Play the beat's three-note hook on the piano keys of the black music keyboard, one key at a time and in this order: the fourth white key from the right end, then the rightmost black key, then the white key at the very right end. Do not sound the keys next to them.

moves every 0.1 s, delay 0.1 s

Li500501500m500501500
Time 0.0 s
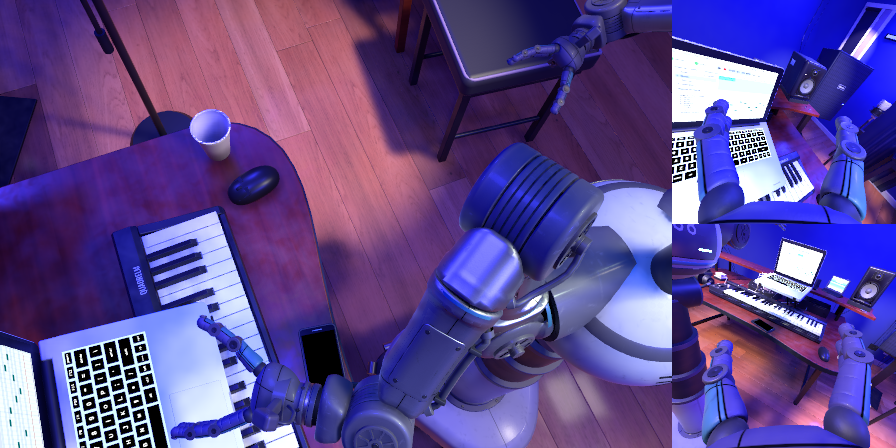C568 R575688387427507432434464566083t500450596i508549597m492549597e641655385 L467641272403507523520469593083t500550596i508451597m492451597e536608299

Li500507501m500507501
Li500516503m500516503
Li500528503m500528503
Li500528501m500528501
Li500527497m500527497
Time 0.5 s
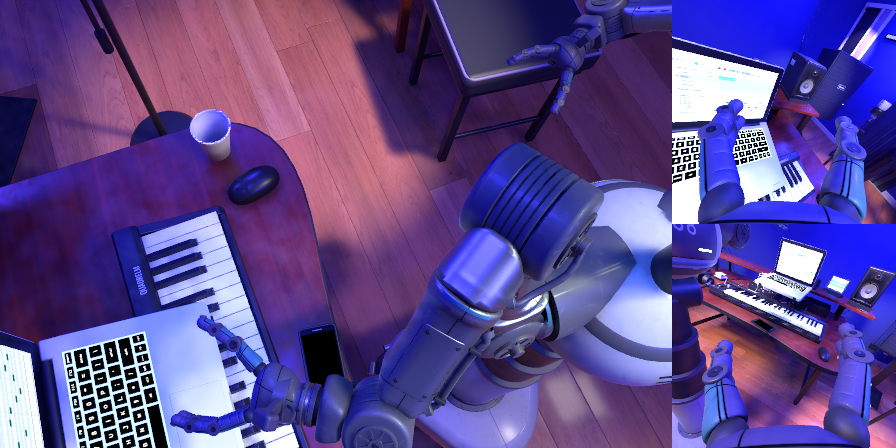C568 R575688387427507432434464566083t500450596i508549597m492549597e641655385 L467641272403507523520469593068t500550596i508471600m492471600e536608299

Li500526493m500526493
Li500524490m500524490
Li500521488m500521488
Li500514488m500514488
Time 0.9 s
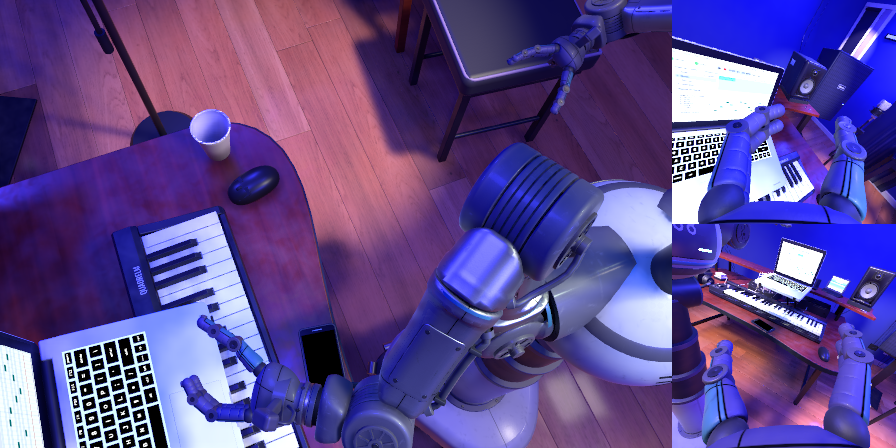C568 R575688387427507432434464566083t500450596i508549597m492549597e641655385 L467641272403507523520469593037t500550596i508502593m492502593e536608299

Li500509490m500509490
Li500505491m500505491
Li500503491m500503491
Li500502492m500502492
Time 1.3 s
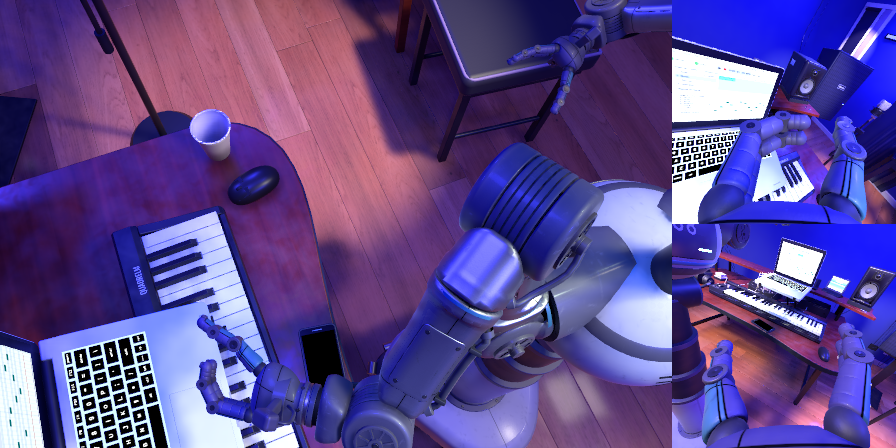C568 R575688387427507432434464566083t500450596i508549597m492549597e641655385 L467641272403507523520469593025t500550596i508514580m492514580e536608299

L494505506497499499500i500501492m500501492e490503511
L486513517493498498500i500500492m500500492e475509528
L479520526490498497500i500499492m500499492e467517542
L477524530486497496500i500499494m500499494e472522545
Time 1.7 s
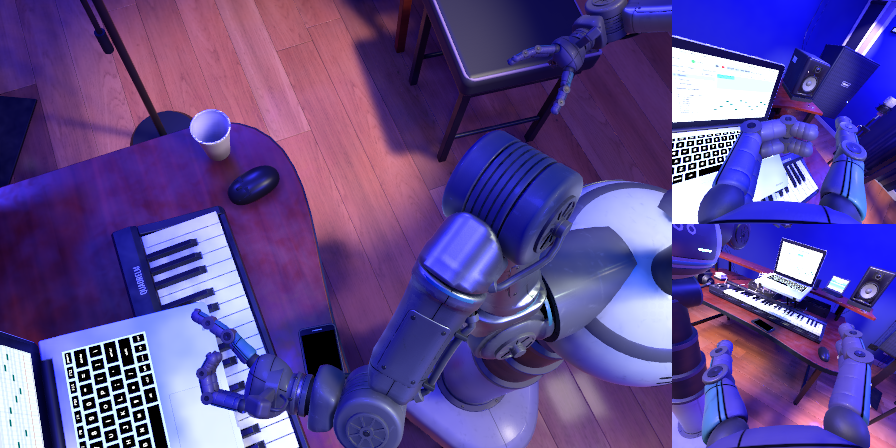C568 R576688387427507432434464566083t500450596i508549597m492549597e641655385 L464644275403509521518473595024t500550596i508515571m492515571e531609305

L477528533485497495500e481524543
L479531535486497495500
L482534537487497495500
L485536538488498495500
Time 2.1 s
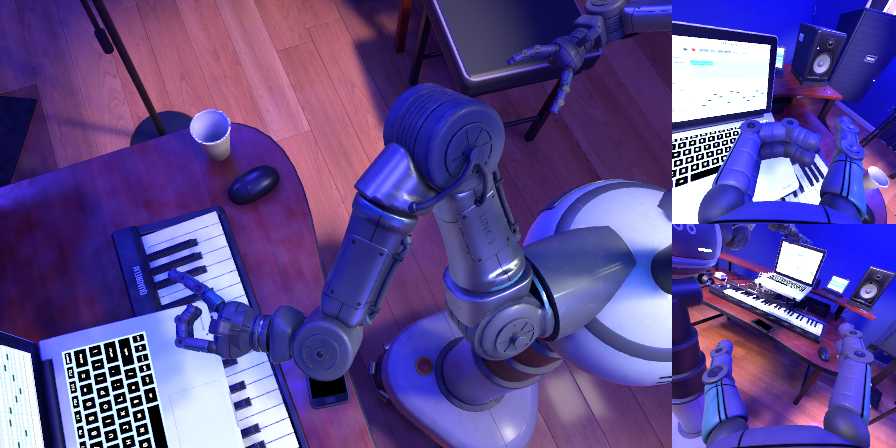C568 R575688387427507432434464566083t500450596i508549597m492549597e641655385 L454656289403519514513493599025t500550596i508514565m492514565e522620324

L488538538488499495500
L491539536488499495500
L493539534489499494500e510554537
L495539532489499494500e517566537
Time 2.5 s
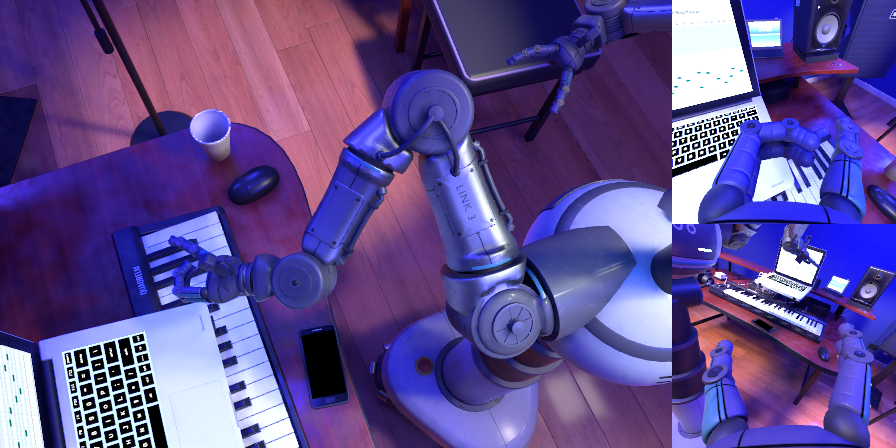C568 R575688387427507432434464566083t500450596i508549597m492549597e641655385 L449673306404528507510511599025t500550596i508514565m492514565e523636340

L497541531488499493500e521563527
L498544530486500492500e519548515
L498546527486500492500
L499548523486501491500
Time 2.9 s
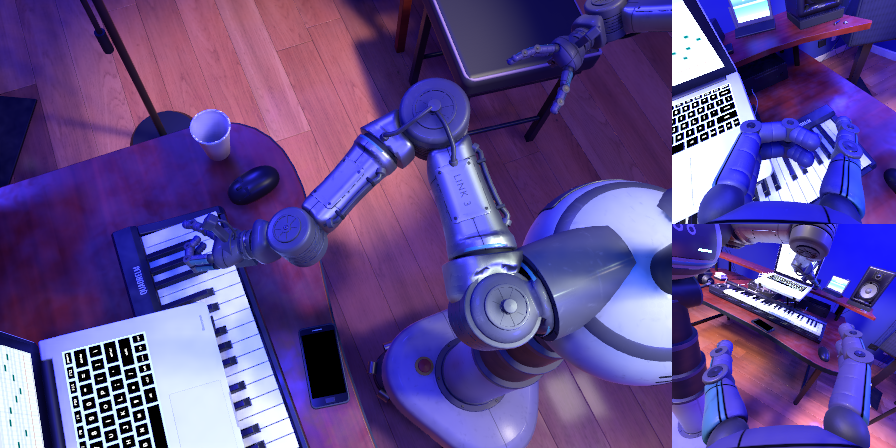C568 R575688387427507432434464566083t500450596i508549597m492549597e641655385 L447691320408538500511528595025t500550596i508514565m492514565e530661352

L500549518486501491500e507531501
L501548512486502490500e502532498
L502546506488502490500e499528496
L502541499490502492500e496522495
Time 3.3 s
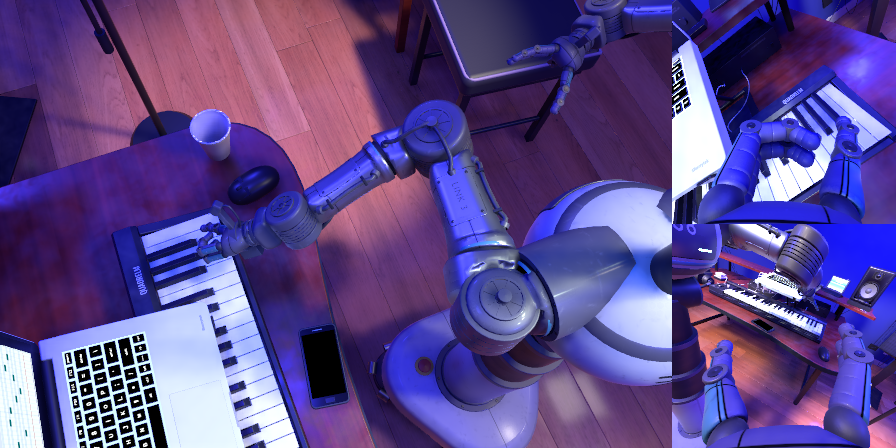C568 R575688387427507432434464566083t500450596i508549597m492549597e641655385 L448715328414551491519548586025t500550596i508514565m492514565e533677352

L502533495492502494500
L502522495495501495500
L501511496497501497500
L500504498
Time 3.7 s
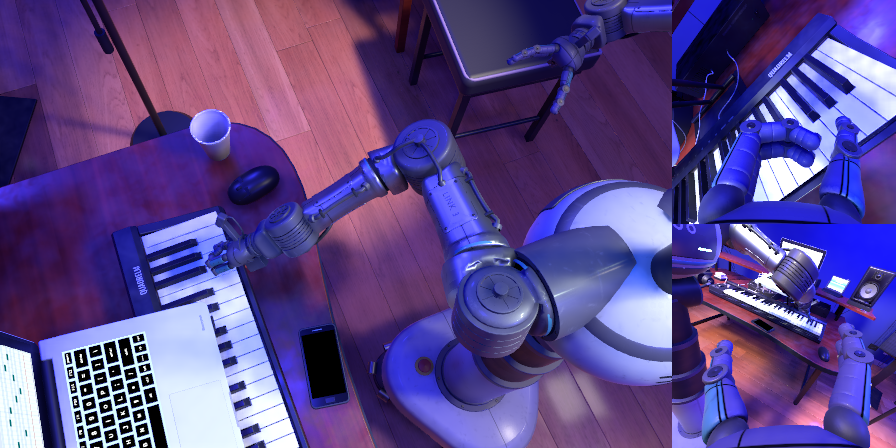C568 R575688387427507432434464566083t500450596i508549597m492549597e641655385 L448728327419557487525555580025t500550596i508514565m492514565e531683350

hold
hold
L498506501
L496513501
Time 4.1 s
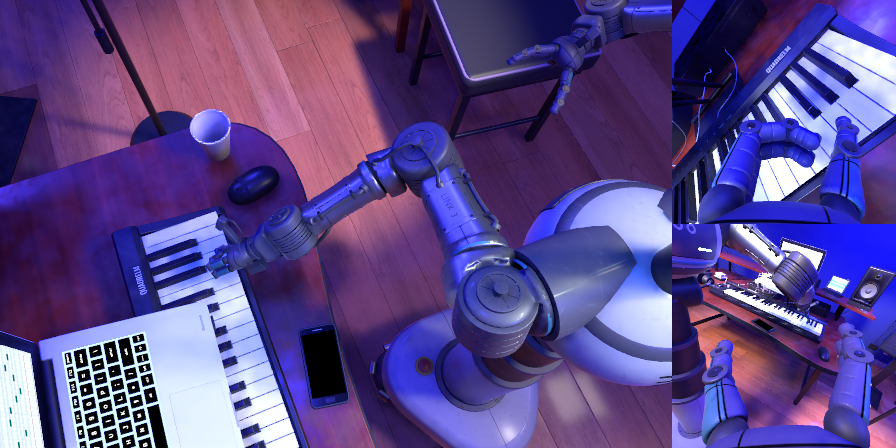C568 R575688387427507432434464566083t500450596i508549597m492549597e641655385 L448729327419557487526555579025t500550596i508514565m492514565e531683350

L497518500e499517494
L499518500e502520493
L500512500
hold
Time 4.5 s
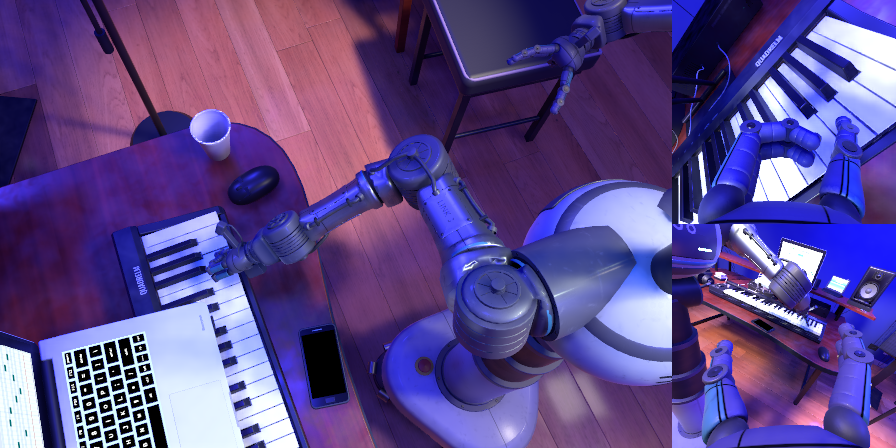C568 R575688387427507432434464566083t500450596i508549597m492549597e641655385 L447735327419557487526555580025t500550596i508514565m492514565e531689348

hold
hold
L500492499
L497482500
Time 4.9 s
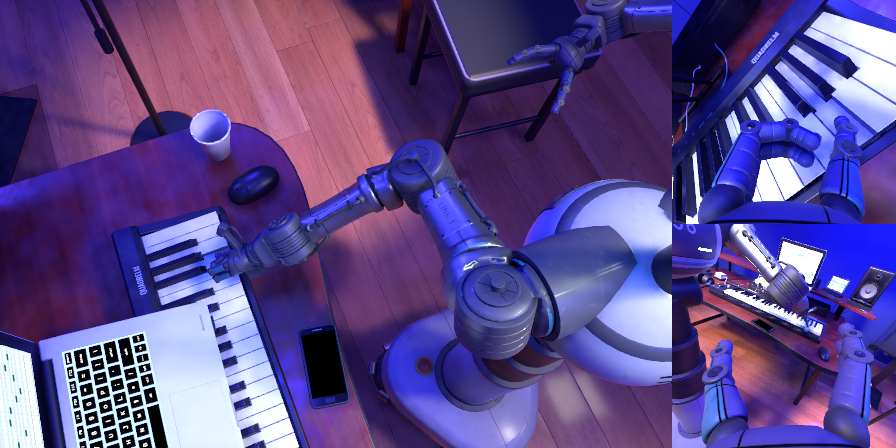C568 R576688387427507432434464566083t500450596i508549597m492549597e641655385 L447736327419557488526554580024t500549596i508514565m492514565e531689348

L484479504
L471482508
L468492510
L472502509
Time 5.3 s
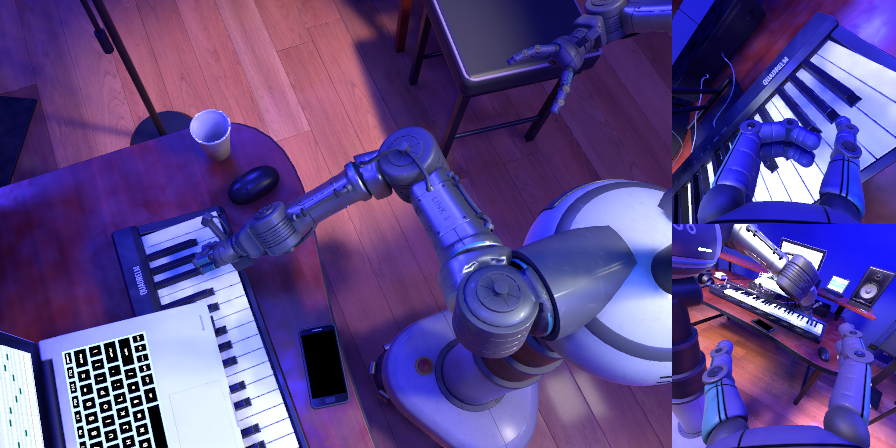C568 R575688387427507432434464566083t500450596i508549597m492549597e641655385 L439728330419557487526555579024t500550596i508514565m492514565e521681348

L483510506
L494514502
L500510500
L501505499
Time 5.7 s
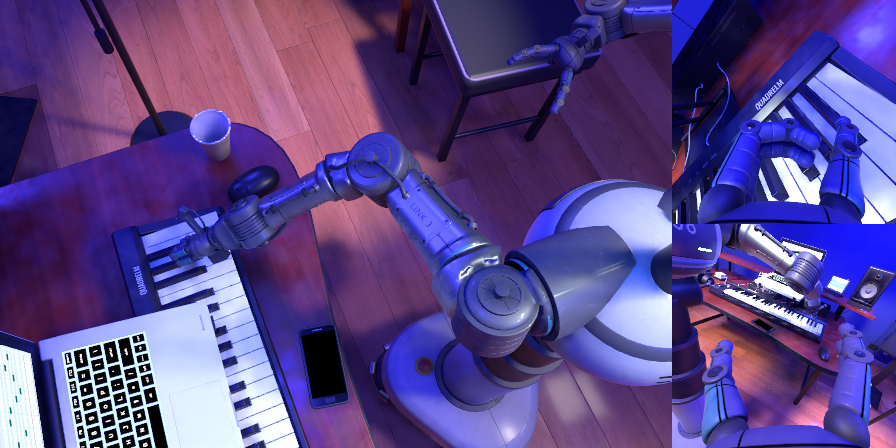C568 R575688387427507432434464566083t500450596i508549597m492549597e641655385 L433732332419557487526555579024t500550596i508514565m492514565e516681345

hold
hold
L500494499
L501487501
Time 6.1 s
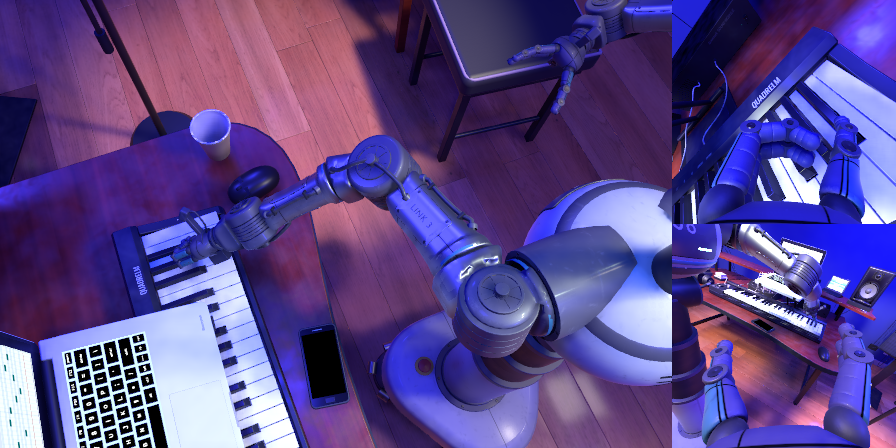C568 R576688387427507432434464566083t500450596i508549597m492549597e641655385 L433733332419557487526554580024t500549596i508514565m492514565e516682345

L509488513
L517495525
L518504527
L515512522
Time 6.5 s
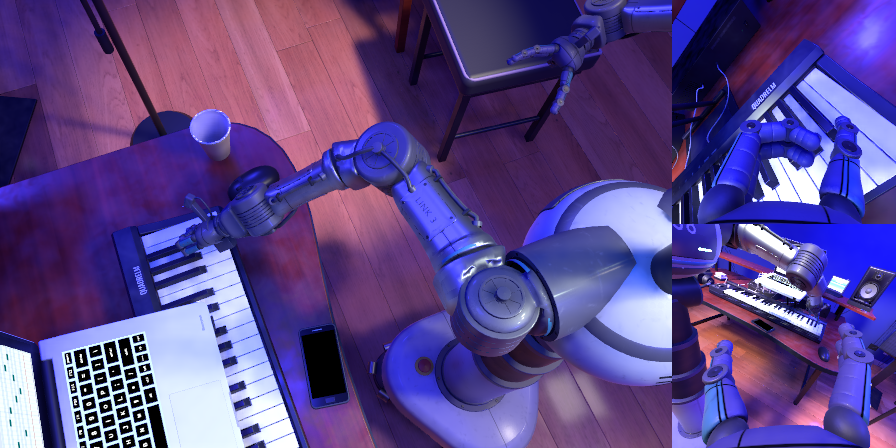C568 R575688387427507432434464566083t500450596i508549597m492549597e641655385 L437729337419557487526555579024t500550596i508514565m492514565e519676348

L509518512
L503519504
L500512500
hold
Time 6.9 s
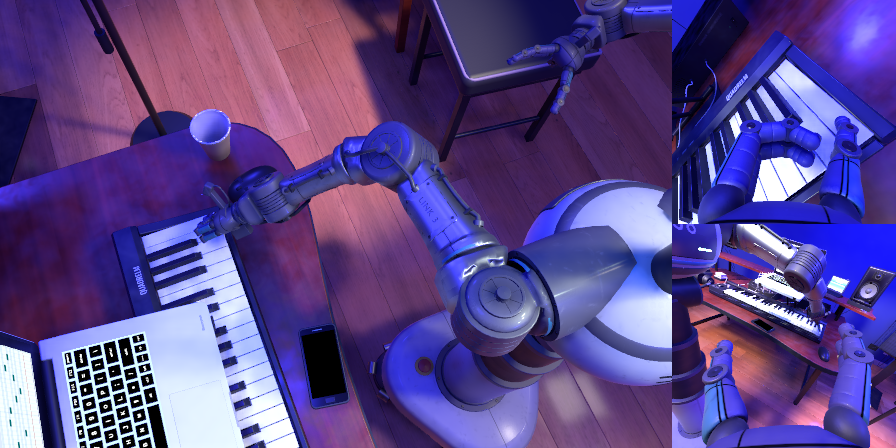C568 R575688387427507432434464566083t500450596i508549597m492549597e641655385 L441736343419557487526555579024t500549596i508514565m492514565e521678348

hold
hold
L500487499t500488500i500476527m500476527
L501471500t500488498i500450532m500450532
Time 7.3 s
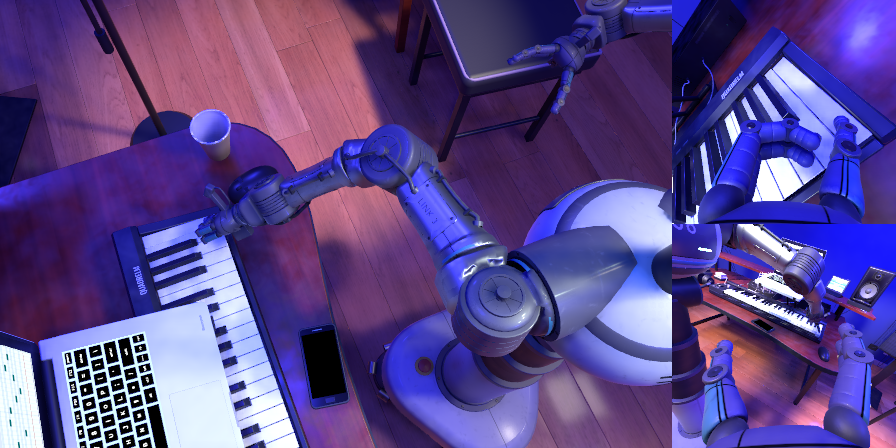C568 R576688387427507432434464566083t500450596i508549597m492549597e641655385 L441736344419557487526554580023t500549597i508514565m492514565e521679348

L503457501t500494497i500448525m500448525
L506450502t500505499i500458508m500458508
L508453503t500510500i500477500m500477500
L509460503t500509500i500486499m500486499
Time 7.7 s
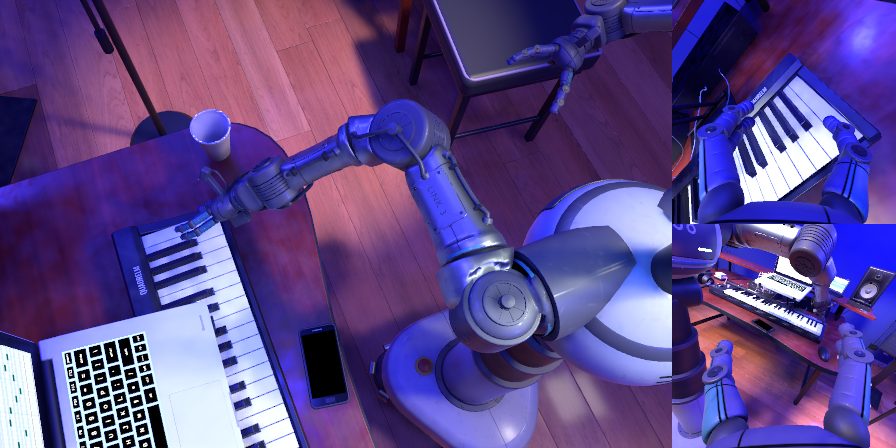C568 R575688387427507432434464566083t500450596i508549597m492549597e641655385 L443717344419557487526555580070t500543596i508461598m492461598e524660350

L507471503
L505482502
L502491501
hold
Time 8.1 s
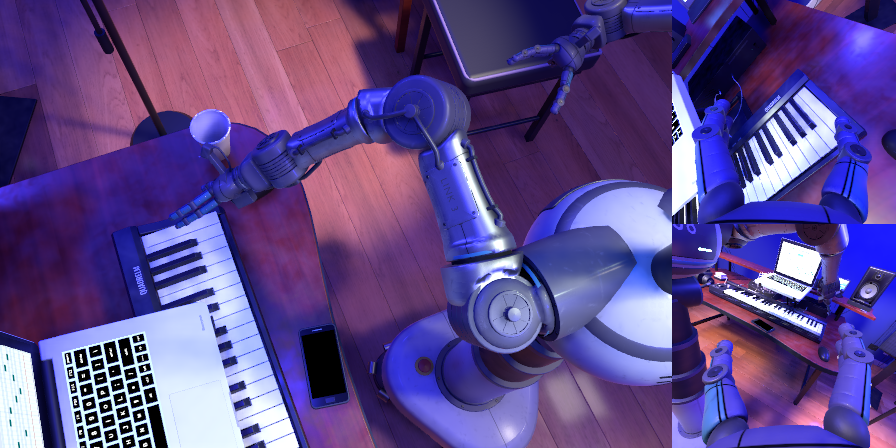C568 R575688387427507432434464566083t500450596i508549597m492549597e641655385 L446707345419557487526555580083t500549596i508451597m492451597e526651349

hold
hold
hold
hold
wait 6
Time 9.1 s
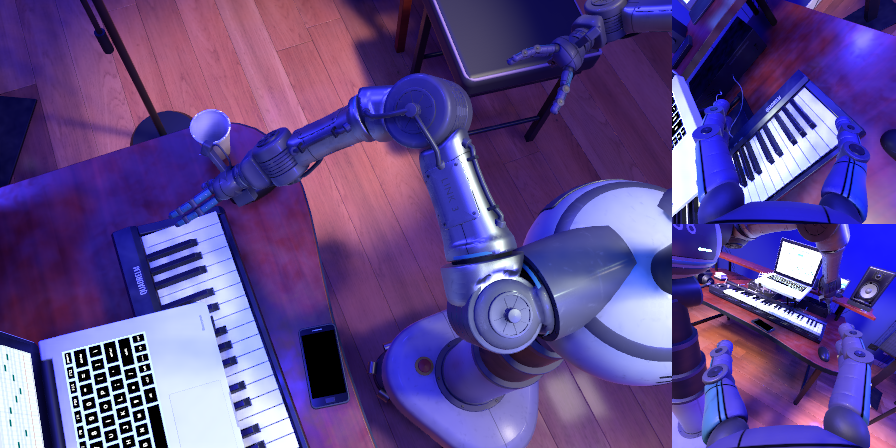C568 R575688387427507432434464566083t500450596i508549597m492549597e641655385 L446706345419557487526555580083t500550596i508451597m492451597e526650349

hold
hold
hold
hold
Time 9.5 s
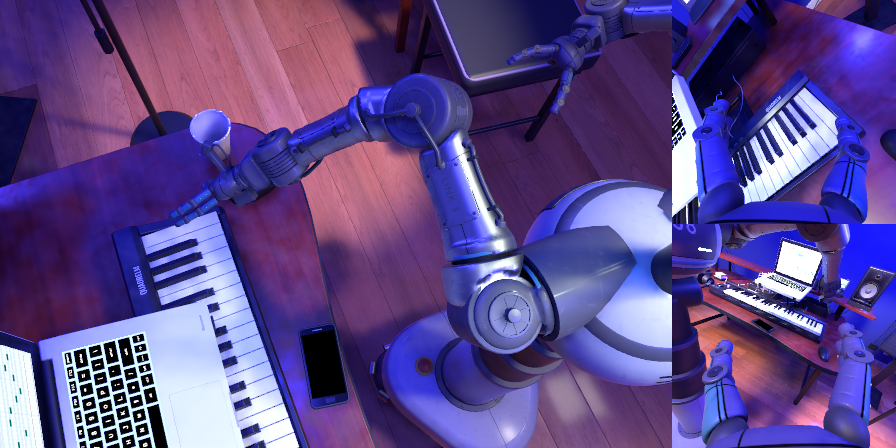C568 R575688387427507432434464566083t500450596i508549597m492549597e641655385 L446706345419557487526555580083t500550596i508451597m492451597e526650349

done
